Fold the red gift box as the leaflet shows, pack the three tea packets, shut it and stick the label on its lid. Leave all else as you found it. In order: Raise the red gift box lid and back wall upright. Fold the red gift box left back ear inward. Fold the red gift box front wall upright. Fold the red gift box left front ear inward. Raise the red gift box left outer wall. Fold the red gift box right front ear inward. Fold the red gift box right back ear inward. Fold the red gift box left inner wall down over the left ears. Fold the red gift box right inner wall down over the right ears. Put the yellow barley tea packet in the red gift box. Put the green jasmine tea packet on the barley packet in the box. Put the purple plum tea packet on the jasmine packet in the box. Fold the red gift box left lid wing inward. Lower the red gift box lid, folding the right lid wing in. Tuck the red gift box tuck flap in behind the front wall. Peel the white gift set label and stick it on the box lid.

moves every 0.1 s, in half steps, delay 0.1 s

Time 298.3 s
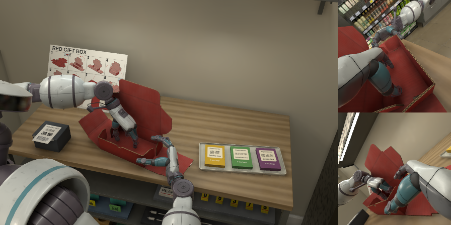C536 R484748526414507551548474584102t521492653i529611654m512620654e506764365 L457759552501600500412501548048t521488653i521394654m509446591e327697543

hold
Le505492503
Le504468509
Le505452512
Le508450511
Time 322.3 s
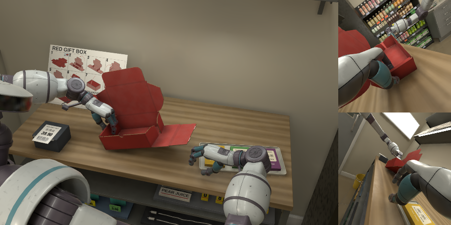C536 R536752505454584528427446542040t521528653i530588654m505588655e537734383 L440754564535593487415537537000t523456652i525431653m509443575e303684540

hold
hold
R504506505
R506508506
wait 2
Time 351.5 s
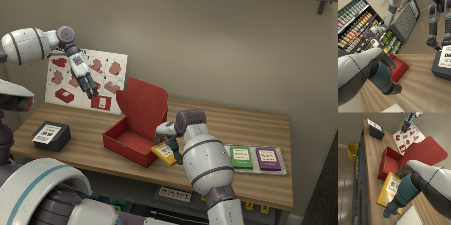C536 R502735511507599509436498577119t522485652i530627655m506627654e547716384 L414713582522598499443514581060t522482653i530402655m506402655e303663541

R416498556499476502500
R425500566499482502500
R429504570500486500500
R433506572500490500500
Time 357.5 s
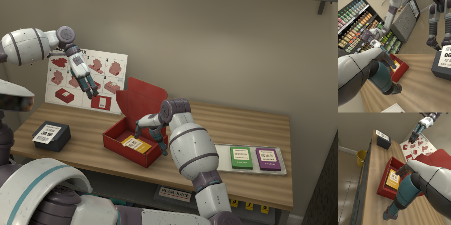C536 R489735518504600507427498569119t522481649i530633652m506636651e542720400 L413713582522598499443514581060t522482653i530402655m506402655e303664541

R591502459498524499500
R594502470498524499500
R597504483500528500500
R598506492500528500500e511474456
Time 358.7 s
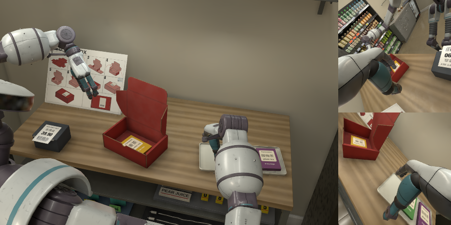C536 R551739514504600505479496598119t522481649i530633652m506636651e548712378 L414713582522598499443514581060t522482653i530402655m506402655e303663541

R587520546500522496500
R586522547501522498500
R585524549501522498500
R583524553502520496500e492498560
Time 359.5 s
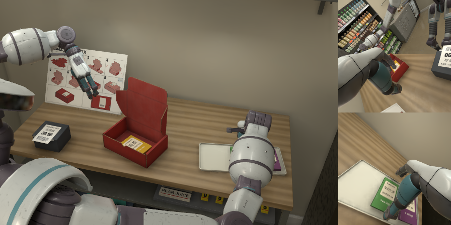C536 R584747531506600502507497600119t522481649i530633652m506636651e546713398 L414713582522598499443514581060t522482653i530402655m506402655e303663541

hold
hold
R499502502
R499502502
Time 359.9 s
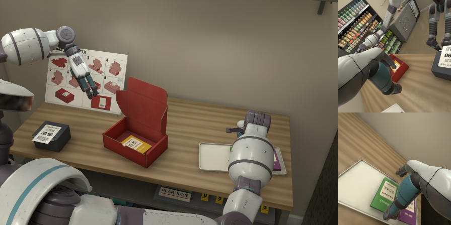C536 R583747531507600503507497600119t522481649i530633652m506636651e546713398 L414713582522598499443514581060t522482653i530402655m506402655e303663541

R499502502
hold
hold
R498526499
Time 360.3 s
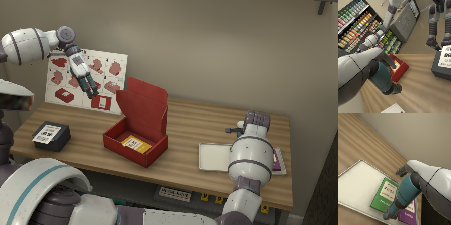C536 R583747531507600503507497600119t522481649i530633652m506636651e546714398 L414713582522598499443514581060t522482653i530402655m506402655e303663541

R499550497500498500500
R499552497
R500534500
R500528500
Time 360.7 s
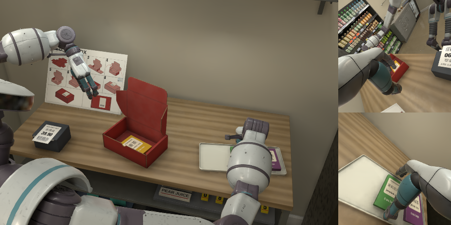C536 R583756531507600503506497600119t522481649i530633652m506636651e545717397 L414713582522598499443514581060t522482653i530402655m506402655e303663541

R498528499
R500520500
Rt500501501
Rt501504502i500494502m500496502
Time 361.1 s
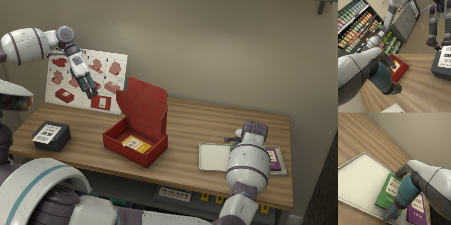C536 R583759531507600502506498600119t521480649i530633652m506636651e544718398 L413713582522598499443514581060t522482653i530402655m506402655e303663541

R501514498t501508503i500490502m500493503
Rt501511505i500488502m500490503
Rt500514504i501497500m500500499
Rt501505501i501503499m500497500
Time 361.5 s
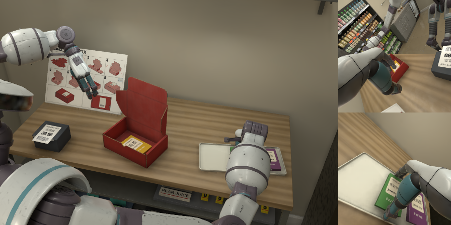C536 R583759531507600502506497600119t521480649i529623656m506635653e544718398 L413713582522598499443514581060t522482653i530402655m506402655e303663541

Rt501510502i500500501m500494501
R500514500504500500500t501515504i500494502m500492502
Rt500516504i499492502m500491502
hold
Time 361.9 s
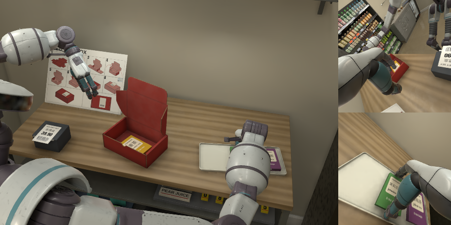C536 R583759531507600501506498600119t521482650i530624655m506636653e544718398 L413713582522598499443514581060t522482653i530402655m506402655e303663541

Rt501517504m500491502
hold
Rt502512503i500490502
Ri500492502
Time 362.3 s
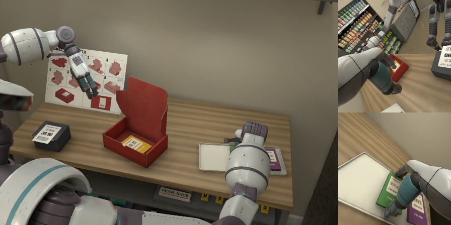C536 R583759531507600503506497600119t520486651i530625655m505634653e544718398 L413713582522598499443514581060t522482653i530402655m506402655e303663541

Ri500490503
hold
R501500498i500491502
R501478498
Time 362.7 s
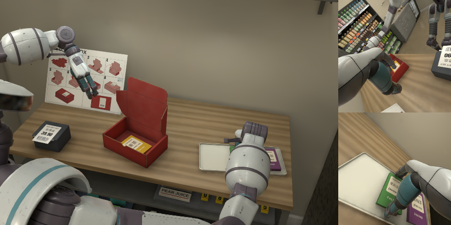C536 R583759531507600503506496600119t520486651i530625655m505634653e544718397 L413713582522598499443514581060t522482653i530402655m506402655e303663541

R490450492
R470422484
R447422471500496500500
R432438462500488500500t500510502i499489503e516480454
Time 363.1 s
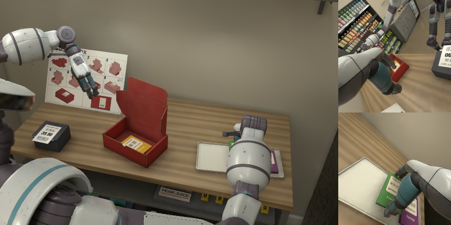C536 R580750529507600503506496600119t521487651i530626655m505628654e545716395 L414713582522598499443514581060t522482653i530402655m506402655e303663541

R421460456499480502500e513484448
R416478454499474502500
R413486454499470502500
R409496454498470504500
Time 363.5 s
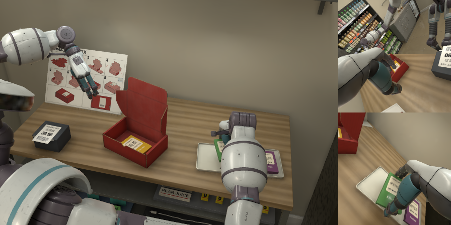C536 R561739519508600505490496599119t521487651i530627655m505628654e548712384 L414713582522598499443514581060t522482653i530402655m506402655e303663541

R406496459498472504500
R406496464499474502500t499509502i500487503
R406496468499472502500
R404496472498472504500
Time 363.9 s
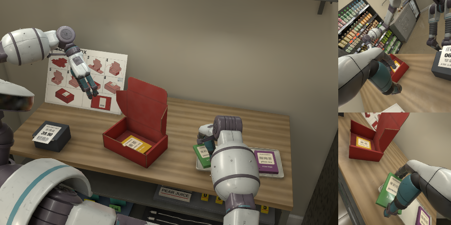C536 R541738511507600506470496595119t521486651i530626655m505628654e548712375 L414713582522598499443514581060t522482653i530402655m506402655e303663541

R401494480496472503500
R399492488497470501500e499504518
R400492499497470501500e498508533
R399492508497472501500
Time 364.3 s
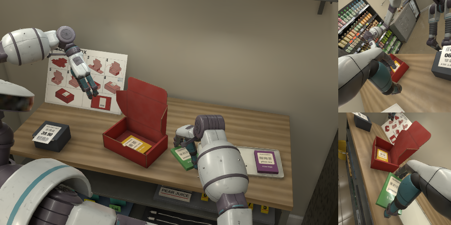C536 R520736507506600506451497587119t520486651i531625655m506627655e548713375 L414713582522598499443514581060t522482653i530402655m506402655e303663541

R401492523499472502500
R406492533499474502500
R411496545499474502500
R415498554499476502500
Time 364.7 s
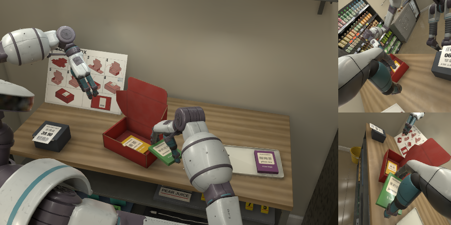C536 R499735513504600507434498575119t520486651i531625655m506627655e546717388 L414713582522598499443514581060t522482653i530402655m506402655e303663541

R420500561499480502500t502510502i499489502
R425500566500484500500
R427504569500486500500
R432506574500490500500
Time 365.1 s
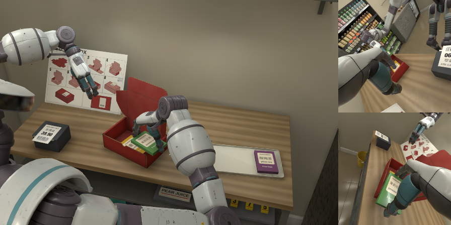C536 R484735524503600506425498566119t522487651i530626655m506628654e540722408 L414713582522598499443514581060t522482653i530402655m506402655e303663541

R437510577502494501500t499508502i499487503e462504586
R437512577502496501500
R453508561
R477504529
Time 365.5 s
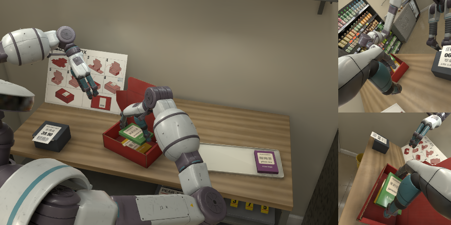C536 R468737543502600506421498561119t521485651i530625655m506627654e531723428 L414713582522598499443514581060t522482653i530402655m506402655e303664541

Rt500517505i499483502m500493501
hold
hold
Rt501518505i500487501m500497500
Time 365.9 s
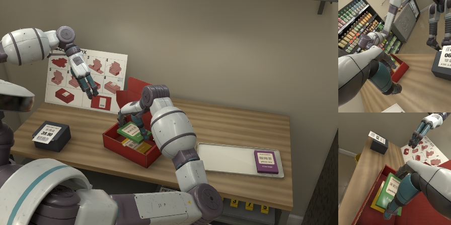C536 R467737544502600507421498561119t520483651i530622655m506623655e529723432 L414713582522598499443514581060t522482653i530402655m506402655e303664541

R499506502
R503530506503500499500
R508558511
R505572507503500499500
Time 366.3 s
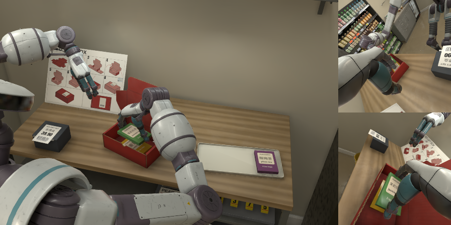C536 R467742546503600508421497561118t520484651i530622654m506624655e528725431 L413713582522598499443514581060t522482653i530402655m506402655e303663541

R501568503504500500500
R500550500
R501532498
R500514500
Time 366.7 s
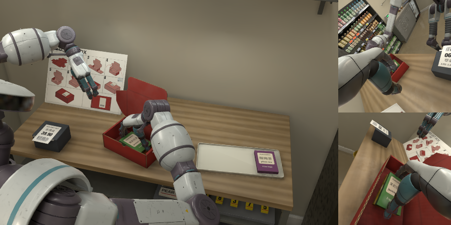C536 R467754546502600509421496561119t520484651i530622654m506624655e526731427 L414713582522598499443514581060t522482653i530402655m506402655e303664541

R500506500
hold
hold
R500500500500500500500
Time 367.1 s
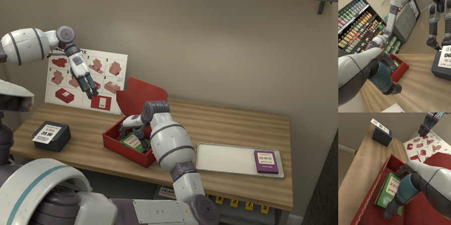C536 R467755546503600509421497561119t520484651i530622654m506624655e526731427 L413713582522598499443514581060t522482653i530402655m506402655e303664541

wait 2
Rt502517505
hold
R500502500t501511504i499491502m500498500
Rt500503501i500498500m500499500
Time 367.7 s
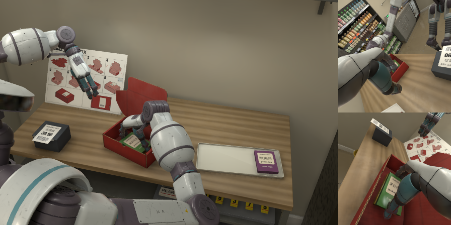C536 R468755546504600509421497561119t520483650i530622654m506624655e526731427 L414713582522598499443514581060t522482653i530402655m506402655e303664541

Rt499500500i500501500m500501500
hold
Rt500500501i500501500m500501500
Rt501500500m500501500
Rt501497498i500503500m500504500
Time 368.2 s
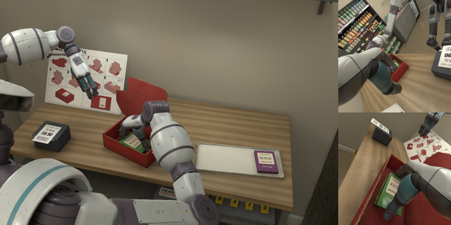C536 R468755546503600509421497561119t520481650i530624654m506625655e526731427 L414713582522598499443514581060t522482653i530402655m506402655e303664541

Rt501493496i500509498m500509498
Ri500511496m500509497
Rt501499499i500507497
Rt501503501
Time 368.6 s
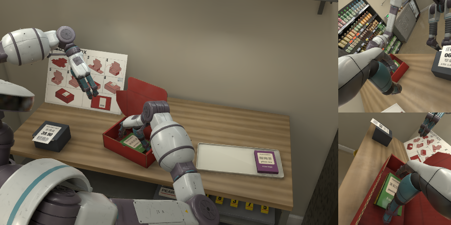C536 R468755546503600509421497561119t521475646i530634651m505634652e526731427 L414713582522598499443514581060t522482653i530402655m506402655e303664541

Rt500504502
hold
Rt500502500
R499494502t500502501i500499500
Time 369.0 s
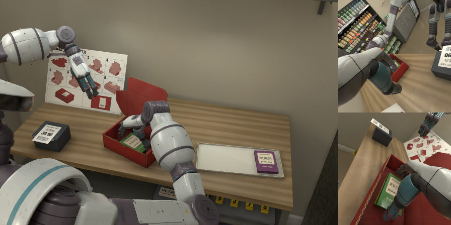C536 R468755546503600509421497561119t521479648i530636651m505636652e526731427 L414713582522598499443514581060t522482653i530402655m506402655e303664541

R496478503499500502500
R494454499
R496428491
R506416481
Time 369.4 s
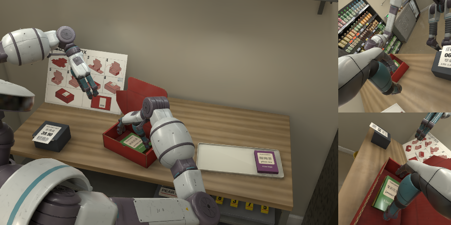C536 R467748546502600509421496561119t521481649i530635651m505636652e526730428 L414713582522598499443514581060t522482653i530402655m506402655e303664541

R527432455494502503500
R546458434490502506500
R558478425490504506500
R565492424490506506500
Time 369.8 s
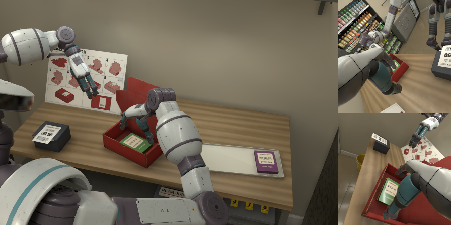C536 R473735535500600505422497562119t521481649i530635651m505636652e532724424 L413713582522598499443514581060t522482653i530402655m506402655e303664541

R568500426494508503500
R571502430496512503500
R577502435497518501500e536480406
R584502444498520499500
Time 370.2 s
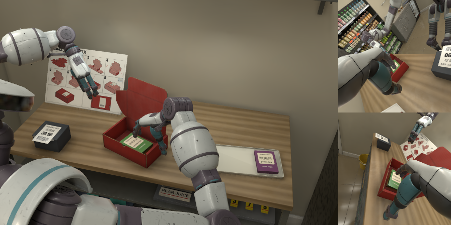C536 R488735520498600502427497569119t521481649i530635651m505636652e540722406 L414713582522598499443514581060t522482653i530402655m506402655e303664541

R587502450498522499500
R591500459497524501500
R595502465499522502500
R595504473500522500500
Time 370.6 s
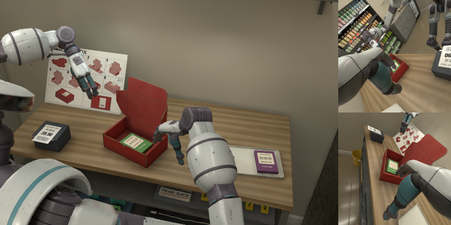C536 R507735509498600502440498580119t521481649i530635651m505636652e546717387 L414713582522598499443514581060t522482653i530402655m506402655e303664541

R598504479500522500500
R600504484500522500500
R599504491500522500500
R599506495501522498500e506480476
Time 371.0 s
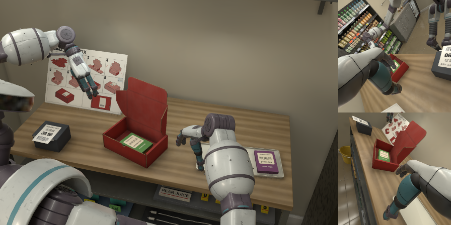C536 R529736505498600502454497589119t521481649i530635651m505636652e548713375 L414713582522598499443514581060t522482653i530402655m506402655e303664541

R600506501501520498500e505482482
R598508504501520498500
R597510510501520498500
R599512516501520498500
